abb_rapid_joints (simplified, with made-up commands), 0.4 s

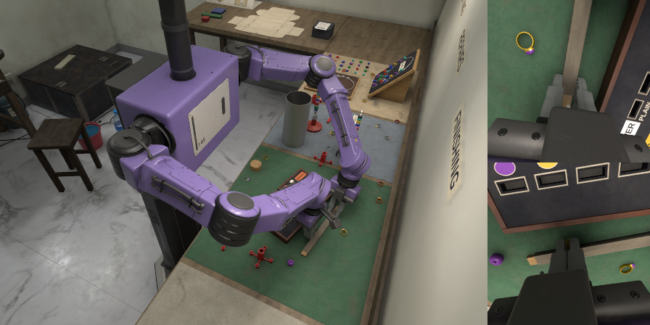R joints 87 11 64 87 -76 -75 -67, 468 5 28, 8 -2 -100, 21 98 0, 5. L joints 81 38 70 86 -64 -64 -41, 513 137 17, -5 -26 -96, -98 20 -1, 19. Torso joints 800. Base. Camera 563 -606 930, -34 62 -70, 88 47 -1
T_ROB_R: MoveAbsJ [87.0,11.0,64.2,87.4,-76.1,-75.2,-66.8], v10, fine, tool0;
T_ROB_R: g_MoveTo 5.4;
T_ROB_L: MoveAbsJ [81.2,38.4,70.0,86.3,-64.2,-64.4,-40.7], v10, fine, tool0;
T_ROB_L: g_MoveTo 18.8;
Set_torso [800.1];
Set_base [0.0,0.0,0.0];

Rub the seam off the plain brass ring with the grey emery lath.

T_ROB_R: MoveAbsJ [90.3,13.5,61.0,94.0,-82.0,-72.7,-61.5], v80, fine, tool0;
T_ROB_R: g_MoveTo 0.0;
T_ROB_L: MoveAbsJ [81.6,38.3,70.0,86.5,-63.7,-65.4,-41.0], v10, fine, tool0;
T_ROB_L: g_MoveTo 0.0;
Set_torso [797.0];
